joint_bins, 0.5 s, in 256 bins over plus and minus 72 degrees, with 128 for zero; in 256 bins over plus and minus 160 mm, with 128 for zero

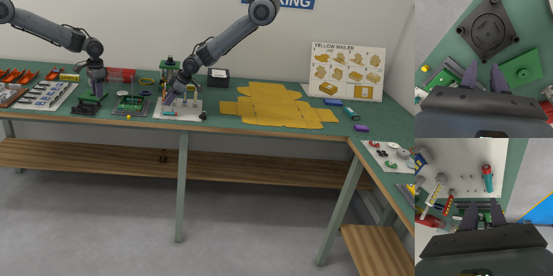R joints -20 52 -58 105 -9 -21 -17, 106 -162 877, 12 47 -87, -99 -5 -16, 29. L joints -23 32 -43 105 -11 -66 11, 136 154 869, 0 0 -100, 78 63 0, 30. Torso joints 691. Base. Camera -1240 -282 1501, 86 -5 -51, 0 -100 9

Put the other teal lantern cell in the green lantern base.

125 131 127 127 134 133 124 77 128 128 128 128 128 128 128 80 128 128 128 128
